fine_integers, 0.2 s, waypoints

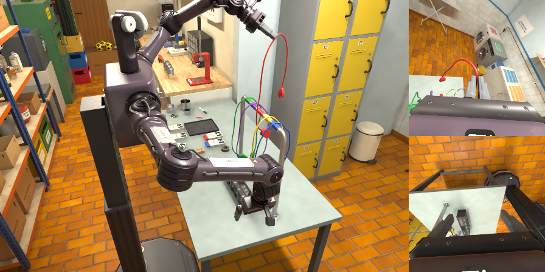R 386 -424 1068, 0 37 -93, -100 -1 0, 110. L 650 -1 1592, 67 -48 -57, -20 -85 49, 5. Base. Camera 26 -1089 1873, 23 82 -53, 96 -29 -3
38632,-42395,106777,-20270,19980,3906,11000,65049,-86,159191,23808,78,10089,492,0,0,0

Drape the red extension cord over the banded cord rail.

38612,-42397,106792,-20271,19978,3906,11000,66889,-120,154237,24450,100,9725,0,8,3,-1
